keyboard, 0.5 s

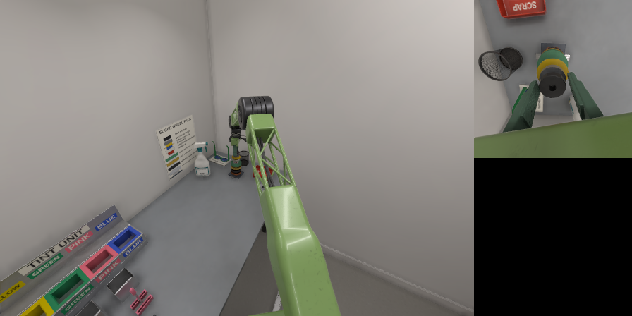R -7 652 1055, 0 100 0, -20 0 -98, 52. Head -7 33. Camera 851, 0 55 83, 100 0 0

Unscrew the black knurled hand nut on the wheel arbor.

> r3 q22 x19
